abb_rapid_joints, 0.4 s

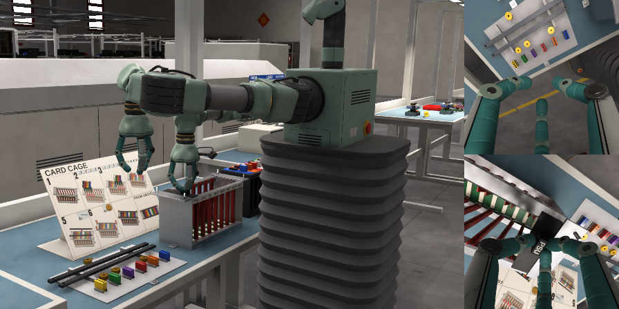R joints 78 -10 -89 75 -138 109 142, 447 158 197, 1 1 -100, 2 100 1, 15, tips 0 -18 144, 9 11 143, -7 11 142. L joints 106 73 -101 113 -121 112 -87, 409 409 315, 0 0 -100, 1 -100 0, 34, tips 0 25 147, 21 -12 147, -22 -12 147. Torso joints 449. Base. Camera -562 1376 627, 55 -81 -20, -83 -56 2
T_ROB_R: MoveAbsJ [78.4,-10.1,-88.7,75.4,-137.6,108.6,141.9], vmax, fine, tool0;
T_ROB_R: g_MoveTo 14.6;
T_ROB_R: Set_thumb [0.0,-18.3,144.5];
T_ROB_R: Set_index [9.1,10.9,142.6];
T_ROB_R: Set_middle [-7.4,11.2,141.9];
T_ROB_L: MoveAbsJ [106.1,73.4,-101.5,112.9,-121.1,112.1,-87.2], vmax, fine, tool0;
T_ROB_L: g_MoveTo 33.6;
T_ROB_L: Set_thumb [0.0,25.2,146.6];
T_ROB_L: Set_index [21.1,-12.1,146.7];
T_ROB_L: Set_middle [-21.7,-12.1,146.7];
Set_torso [449.5];
Set_base [0.0,0.0,0.0];

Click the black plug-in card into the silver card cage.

T_ROB_R: MoveAbsJ [81.9,-0.1,-87.0,87.8,-135.8,112.2,142.2], vmax, fine, tool0;
T_ROB_R: g_MoveTo 21.0;
T_ROB_R: Set_thumb [0.0,-20.2,145.5];
T_ROB_R: Set_index [15.8,12.0,145.1];
T_ROB_R: Set_middle [-14.6,12.2,144.4];
T_ROB_L: MoveAbsJ [106.1,73.3,-101.5,113.0,-121.1,112.1,-87.0], vmax, fine, tool0;
T_ROB_L: g_MoveTo 33.7;
T_ROB_L: Set_thumb [0.0,25.3,146.6];
T_ROB_L: Set_index [21.3,-12.3,146.8];
T_ROB_L: Set_middle [-22.0,-12.2,146.8];
Set_base [-0.2,-0.2,0.0];
